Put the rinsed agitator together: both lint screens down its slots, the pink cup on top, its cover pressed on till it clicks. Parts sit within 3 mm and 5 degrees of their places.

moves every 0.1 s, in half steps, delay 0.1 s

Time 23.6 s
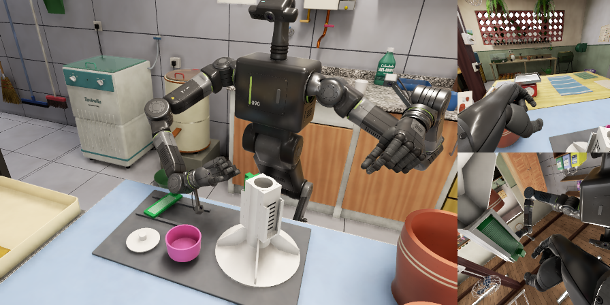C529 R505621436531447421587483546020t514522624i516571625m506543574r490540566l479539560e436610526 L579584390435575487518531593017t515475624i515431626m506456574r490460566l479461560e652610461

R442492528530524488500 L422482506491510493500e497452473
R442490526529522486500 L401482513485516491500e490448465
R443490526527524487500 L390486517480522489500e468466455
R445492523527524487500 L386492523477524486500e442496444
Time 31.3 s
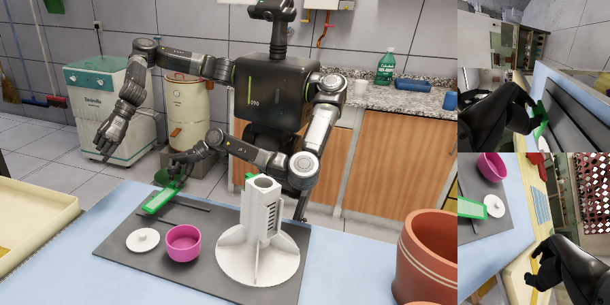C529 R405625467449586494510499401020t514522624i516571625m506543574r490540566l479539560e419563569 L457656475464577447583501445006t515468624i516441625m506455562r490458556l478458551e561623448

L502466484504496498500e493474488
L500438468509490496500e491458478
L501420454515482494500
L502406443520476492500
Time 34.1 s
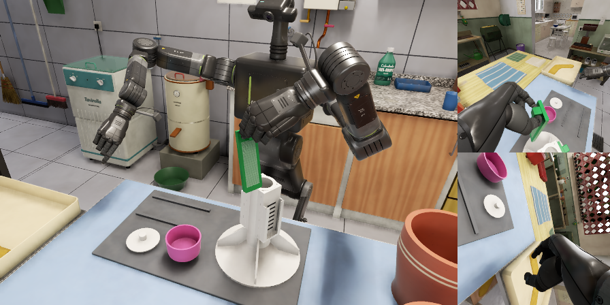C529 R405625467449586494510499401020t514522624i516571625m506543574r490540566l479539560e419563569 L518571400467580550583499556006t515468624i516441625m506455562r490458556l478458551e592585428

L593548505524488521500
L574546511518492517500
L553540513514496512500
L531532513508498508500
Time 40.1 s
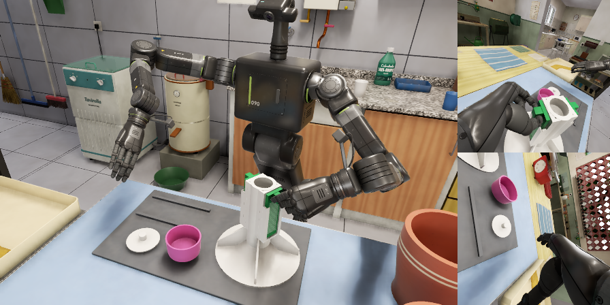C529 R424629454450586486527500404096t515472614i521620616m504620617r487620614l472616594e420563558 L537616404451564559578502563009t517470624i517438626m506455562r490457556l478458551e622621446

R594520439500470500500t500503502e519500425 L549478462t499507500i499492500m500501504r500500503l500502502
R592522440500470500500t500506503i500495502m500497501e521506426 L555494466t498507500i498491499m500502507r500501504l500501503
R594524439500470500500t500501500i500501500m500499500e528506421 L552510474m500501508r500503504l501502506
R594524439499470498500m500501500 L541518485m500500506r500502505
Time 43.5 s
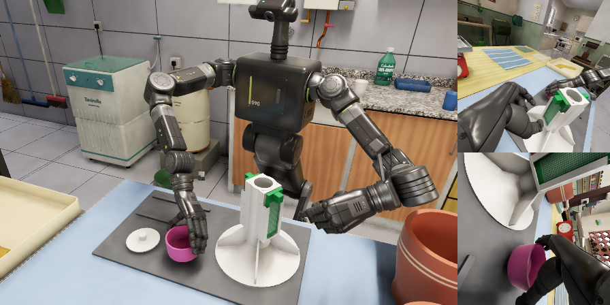C529 R474661413467586460577500437096t515481619i521611622m504610623r488610620l472607600e443582510 L553617394451564559578502563020t515477624i515428625m506457574r490460566l478460559e627617445

Rt500504503i500494503m500494502r500495501
Rt500504503i500495502m500495501r500496500l500497502
Rt500505503i500501500m500495501r500495500l500499501
Rt500503501m500496500r500495500l500499501
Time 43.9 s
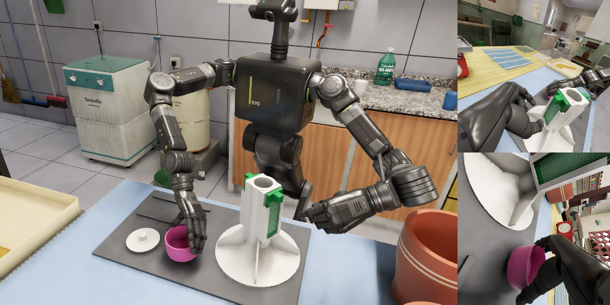C529 R474661413467586460577500437096t515484622i521605624m504604626r488603621l472603603e443582510 L553617394451564559578502563020t515477624i515428625m506457574r490460566l478460559e627617445

Rm500496500r500495500l500498501
Rt501509503i500496501m500500499r500499500l500497502
Rt501521505i500489503m500497500r500499500
Rt501532506i500485504m500493501
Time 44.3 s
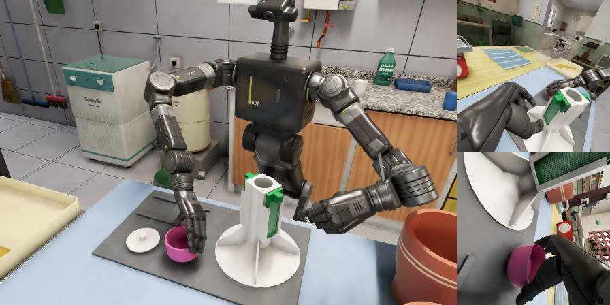C529 R474661413467586460577500437096t515484621i521607624m504602625r488599621l472601604e443582510 L553617394451564559578502563020t515477624i515428625m506457574r490460566l478460559e627617445

Rt501535506i499485504m500489501r500495501
R499496503t501532505m500488501r500493501
R499488503t500527503i499483504m500487501r501492501
R502474504500498500500t499526503i499482504
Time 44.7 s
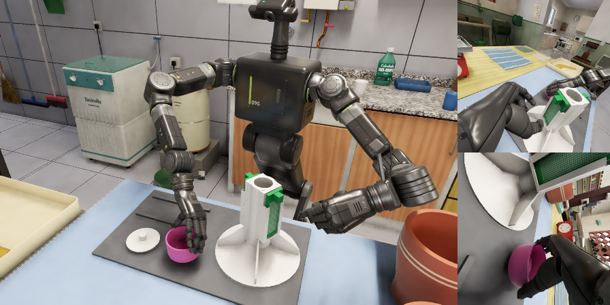C529 R474661413467586460577500437096t516493624i521606624m504603625r487601621l472599605e443581510 L553617394451564559578502563020t515477624i515428625m506457574r490460566l478460559e627617445

R506456504500496500500r501495501
R509446505
R510444504498496501500
R510456504500496500500t497526503i499486503r501494501
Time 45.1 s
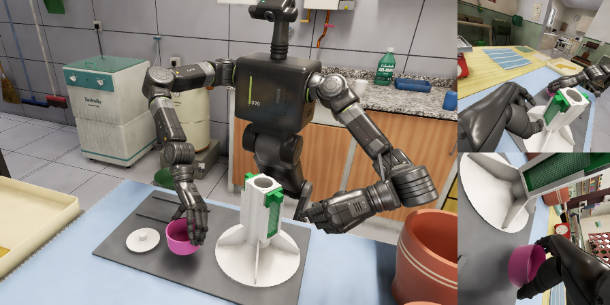C529 R475654413468586460579501438095t516492624i521603625m504602626r487599622l472599605e442577511 L553617394451564559578502563020t515477624i515428625m506457574r490460566l478460559e627617445

R508468503 L499498503
R506482504
hold
hold
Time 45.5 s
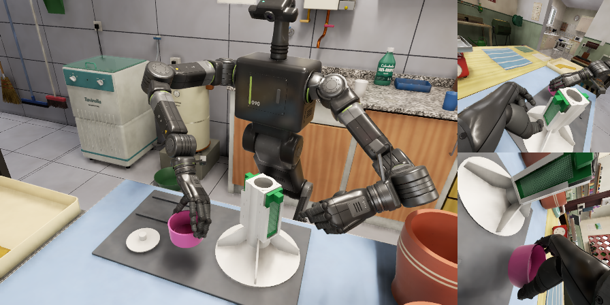C529 R477647414468586459580501440095t515493624i521603625m504602626r487599622l472599605e442573511 L553617394451564559578502563020t515477624i515428625m506457574r490460566l478460559e627617445

R499496503
hold
R499494503t498525503r501493501
R503484501498498501500
R507470497498496501500
R519446488500492500500
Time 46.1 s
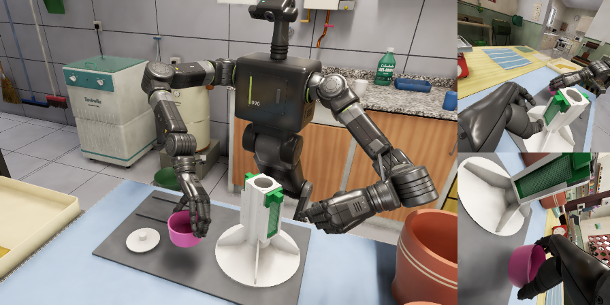C529 R477647413468586459580501440095t515492624i521603625m504602626r487599622l472599605e442573511 L553617394451564559578502563020t515477624i515428625m506457574r490460566l478460559e627617445

R529426481499488498500
R540408477499486498500e518480486
R547404476500484500500e527474480
R552400479500482500500e530474479
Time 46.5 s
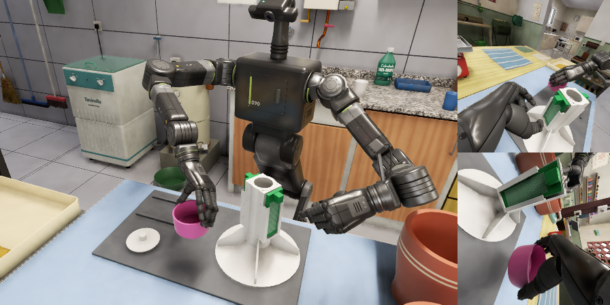C529 R483633409472586457584500446095t514492624i521602625m504602626r487599622l472598605e444570510 L553617394451564559578502563020t515477624i515428625m506457574r490460566l478460559e627617445

R553406482500482500500
R557406487500484500500
R564408493500482500500
R569410500497482499500e538466482
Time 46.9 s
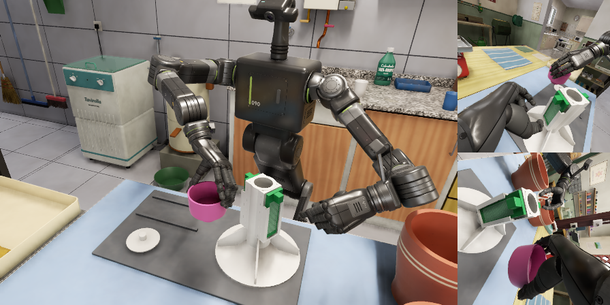C529 R493616405477586454589500455095t514492624i521602625m504602626r487599622l472598605e450565506 L553617394451564559578502563020t515477624i515428625m506457574r490460566l478460559e627617445

R573418509497486499500
R578426522500492500500
R585438534500494500500
R580460547t498524503i499487503m501488501r501493501
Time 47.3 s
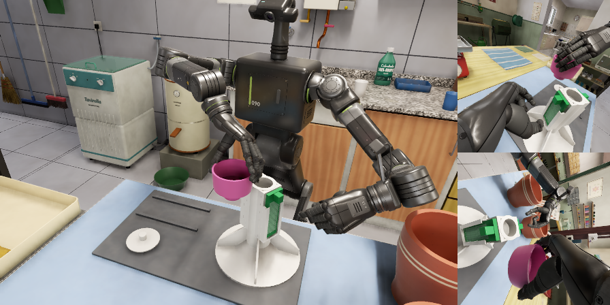C529 R510597406482586451594500466095t514492624i521602625m504602626r487599622l472598605e457557503 L553617394451564559578502563020t515477624i515428625m506457574r490460566l478460559e627617445

R570480553e515456509
R554498551
R538508545
R522516532
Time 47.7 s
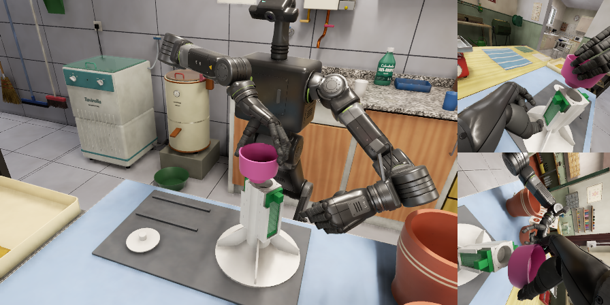C529 R523592414483585451594500467095t514492624i521602625m504601626r487599622l472598605e460548505 L553617394451564559578502563020t515477624i515428625m506457574r490460566l478460559e626617445

R510514520
R503508507
hold
hold
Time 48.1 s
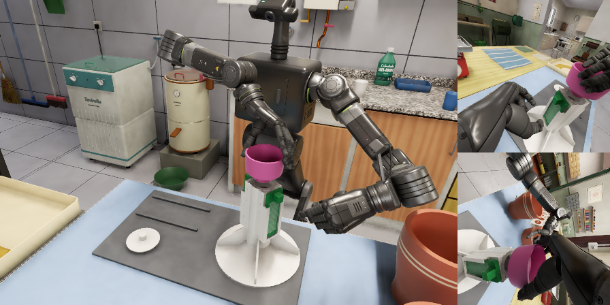C529 R527595419483585451594500467095t514492624i521602625m504601626r487599622l472598605e460547506 L553617394451564559578502563020t515477624i515428625m506457574r490460566l478460559e626617445

hold
R502504504
R501512502
R501516502
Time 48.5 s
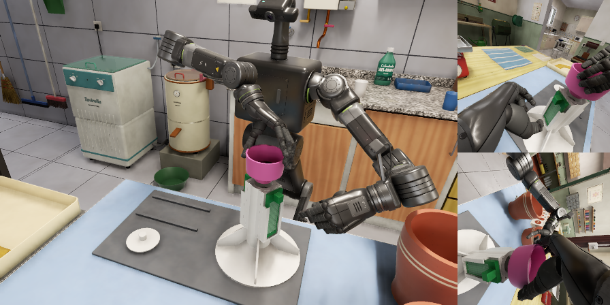C529 R528596419483586451594500467095t514492624i521602625m504601626r487599622l472598605e460547506 L553617394451564559578502563020t515477624i515428625m506457574r490460566l478460559e626617445

R499514503
R500514504
R500512504
Rt499524504i499488503
